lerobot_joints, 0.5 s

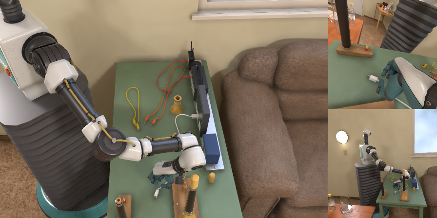R joints -8 61 69 83 -109 -130, 146 -577 800, -25 -9 -96, -45 89 3, 3, tips 17 32 106, 18 58 108, 7 43 74, -10 40 66, -21 39 59. Torso joints 380. Base. Camera -209 -996 1922, 43 48 -76, 76 -65 1
{"j1.pos": -7.7, "j2.pos": 60.8, "j3.pos": 69.5, "j4.pos": 82.8, "j5.pos": -109.5, "j6.pos": -130.3, "grip.pos": 3, "thumb_x.pos": 17.4, "thumb_y.pos": 32.2, "thumb_z.pos": 106.3, "index_x.pos": 18.3, "index_y.pos": 57.5, "index_z.pos": 108.1, "middle_x.pos": 6.5, "middle_y.pos": 43.4, "middle_z.pos": 74.0, "ring_x.pos": -9.8, "ring_y.pos": 39.8, "ring_z.pos": 66.3, "little_x.pos": -21.2, "little_y.pos": 39.1, "little_z.pos": 59.4, "t1.pos": 379.8, "forward.pos": 0.0, "left.pos": 0.0, "turn_left.pos": 0.0}

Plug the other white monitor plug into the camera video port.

{"j1.pos": -2.0, "j2.pos": 57.2, "j3.pos": 58.2, "j4.pos": 77.9, "j5.pos": -111.2, "j6.pos": -141.0, "grip.pos": 0, "thumb_x.pos": 17.5, "thumb_y.pos": 34.6, "thumb_z.pos": 106.4, "index_x.pos": 18.4, "index_y.pos": 55.4, "index_z.pos": 107.9, "middle_x.pos": 6.5, "middle_y.pos": 43.5, "middle_z.pos": 74.1, "ring_x.pos": -9.8, "ring_y.pos": 39.9, "ring_z.pos": 66.4, "little_x.pos": -21.0, "little_y.pos": 39.1, "little_z.pos": 59.5, "t1.pos": 379.8, "forward.pos": 0.1, "left.pos": -0.1, "turn_left.pos": 0.0}
